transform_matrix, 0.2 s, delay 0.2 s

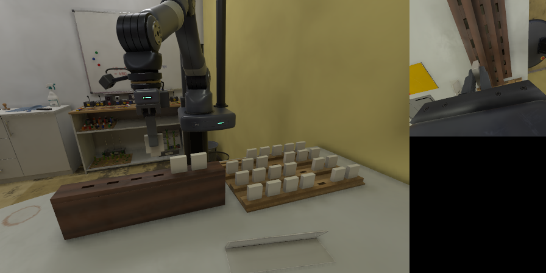R 591 -196 213, -1 0 -100, -100 -9 1, 12. Base. Camera 1018 -149 359, -93 17 -32, 19 98 -3
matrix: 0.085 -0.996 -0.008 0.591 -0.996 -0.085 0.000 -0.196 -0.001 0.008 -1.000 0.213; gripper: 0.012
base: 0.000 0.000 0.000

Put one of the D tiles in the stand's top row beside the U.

matrix: 0.085 -0.996 -0.008 0.591 -0.996 -0.085 0.000 -0.196 -0.001 0.008 -1.000 0.195; gripper: 0.000
